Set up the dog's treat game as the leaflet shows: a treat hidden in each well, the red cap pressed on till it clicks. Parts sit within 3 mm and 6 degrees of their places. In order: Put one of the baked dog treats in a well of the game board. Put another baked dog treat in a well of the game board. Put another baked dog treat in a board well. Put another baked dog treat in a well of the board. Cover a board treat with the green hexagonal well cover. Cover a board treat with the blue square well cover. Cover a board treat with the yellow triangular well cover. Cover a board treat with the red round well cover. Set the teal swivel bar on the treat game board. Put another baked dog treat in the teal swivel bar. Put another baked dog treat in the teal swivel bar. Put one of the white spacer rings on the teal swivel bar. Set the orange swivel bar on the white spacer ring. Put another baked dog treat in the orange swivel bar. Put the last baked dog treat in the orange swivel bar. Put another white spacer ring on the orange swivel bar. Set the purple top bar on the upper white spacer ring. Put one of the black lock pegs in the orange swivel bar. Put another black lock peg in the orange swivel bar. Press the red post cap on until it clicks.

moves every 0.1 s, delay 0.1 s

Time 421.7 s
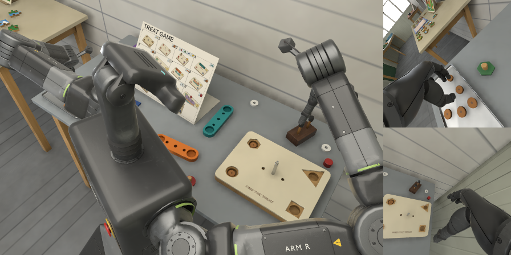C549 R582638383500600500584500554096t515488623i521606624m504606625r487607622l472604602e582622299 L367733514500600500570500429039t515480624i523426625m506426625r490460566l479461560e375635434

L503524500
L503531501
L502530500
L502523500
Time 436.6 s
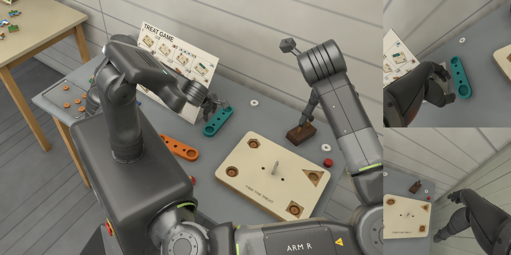C549 R583639383500600500584500554096t515488623i521606624m504606625r487607622l472604602e582622299 L517727462500600500462500408039t515480624i523427625m506427625r491460566l479461559e439664475

L444499520500489500500
L444498520500489500500
L443498520500488500500
L444499521500488501500
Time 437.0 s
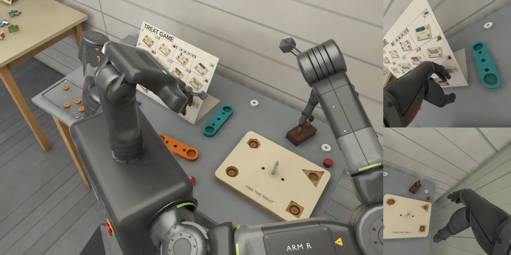C549 R583639383500600500584500554096t515488623i521606624m504606625r487607622l472604602e582622299 L494726470501600500477500403039t515480624i523427625m506427625r491460566l479461559e416658471

L445499521500488501500
L444499521500488501500
L445498520500489500500
L444499520500489500500e462479466
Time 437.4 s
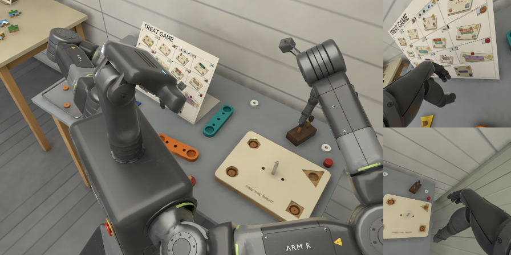C549 R582639383500600500584500554096t515488623i521606624m504606625r487607622l472604602e582622299 L472726478500600500494500400039t515480624i523427625m506427625r491460566l479461559e396650460

L445499521500488500500e464484465
L444499521500488500500e471483466
L444499521500488500500e475484467
L445499521500488501500
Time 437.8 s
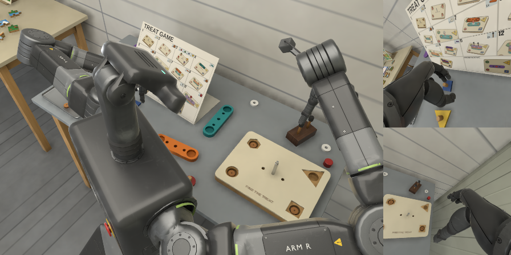C549 R582638383500600500584500554096t515488623i521606624m504606625r487607622l472604602e582622299 L449726487500600500510500400039t515480624i523427625m506427625r491460566l479461559e382642446

L445498521501488501500
L444498521501488500500
L445499521500489500500
L445499521500489500500
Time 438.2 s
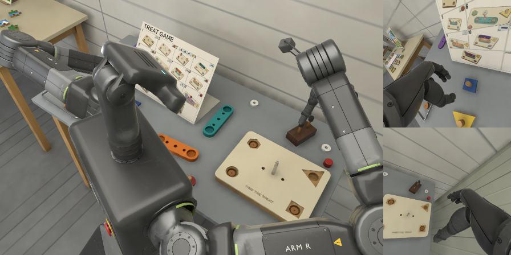C549 R582638383500600500584500554096t515488623i521606624m504606625r487607622l472604602e582622299 L426726495500600500526500403039t515480624i523427625m506427625r491460566l479461559e375636435

L446499521500488501500
L445498521500488501500
L446498521500489500500e497498493
L444498522501488500500
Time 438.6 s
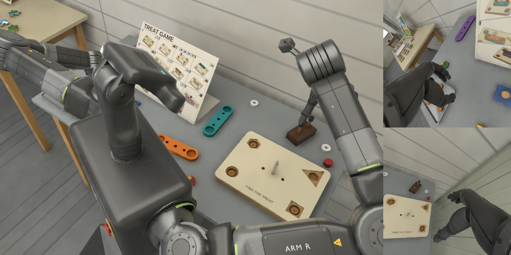C549 R582638383500600500584500554096t515488623i521606624m504606625r487607622l472604602e582622299 L403726503500600499541499409039t515480624i523427625m506427625r491460566l479461559e374632430

L445499521501488500500
L445499521500488501500
L446499521500488501500
L446500521500488501500
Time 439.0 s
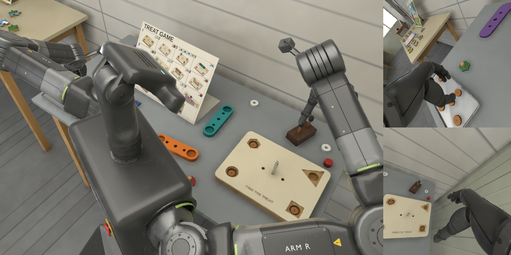C549 R582638383500600500584500554096t515488623i521606624m504606625r487607622l472604602e582622299 L380727512501600500555499417039t515480624i523427625m506427625r491460566l479461559e374632430

L449504520501489501500
L452507519501490501500
L466512514501493500500
L480513508500496500500
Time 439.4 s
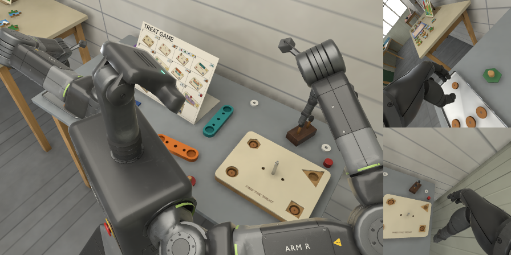C549 R582638383500600500584500554096t515488623i521606624m504606625r487607622l472604602e582622299 L359728519500600500567500426039t515480624i523427625m506427625r491460566l479461559e376635436

L493509503500498501500
hold
L501499500
hold
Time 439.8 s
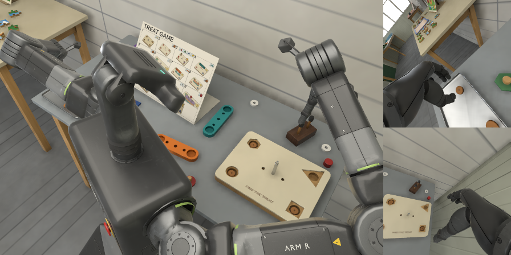C549 R582638383500600500584500554096t515488623i521606624m504606625r487607622l472604602e582622299 L353733522500600500570500429039t515480624i523427625m506427625r491460566l479461559e377639439

hold
L502512500
L503525499
L504533499500500500500e507519513
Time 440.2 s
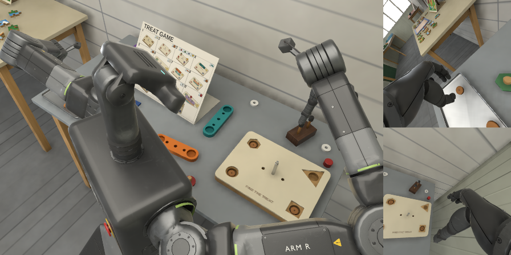C549 R582638383500600500584500554096t515488623i521606624m504606625r487607622l472604602e582622299 L353734522500600500570500429039t515480624i523427625m506427625r491460566l479461559e378640440

L503530500
L502523500
L501515499
hold
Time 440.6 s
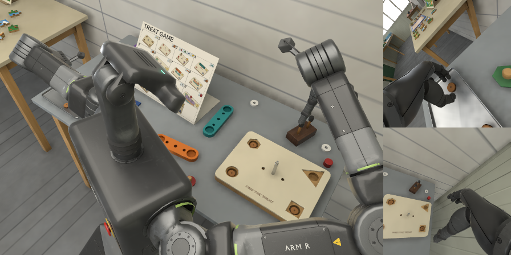C549 R582638383500600500584500554096t515488623i521606624m504606625r487607622l472604602e582622299 L354746522500600500570500429039t515480624i523427625m506427625r491460566l479461559e381646445

L502501499
L501499499
Lt500497500i500503500m500503500
Lt500492500i500509500m500508500
Lt500488500i500512500m500512500
